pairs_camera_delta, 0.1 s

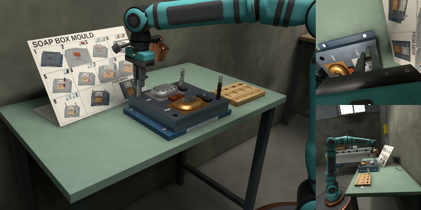R -66 -80 1099, -3 91 42, -65 -34 68, 17. Camera 1332, 3 -91 -42

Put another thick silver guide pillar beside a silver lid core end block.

position x=+0 y=+4 z=+1 rotation rx=+0.0 ry=-0.1 rz=+0.1 grip=-17
